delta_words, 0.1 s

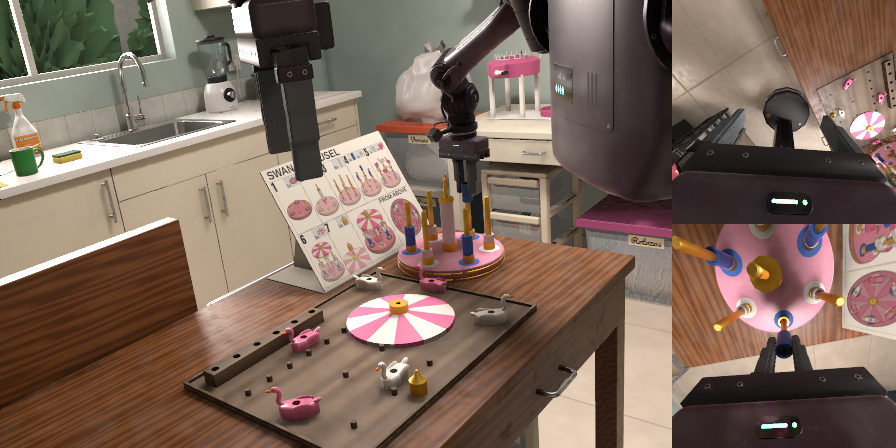R 250 435 1481, 0 100 0, -66 0 75, 21. L -51 108 541, 0 100 0, -26 0 96, 110. Base. Camera 586, -4 31 95, 99 13 0

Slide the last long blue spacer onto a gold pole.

R down 28 away 1 tipaway 0 close 21 L right 0 B500500500
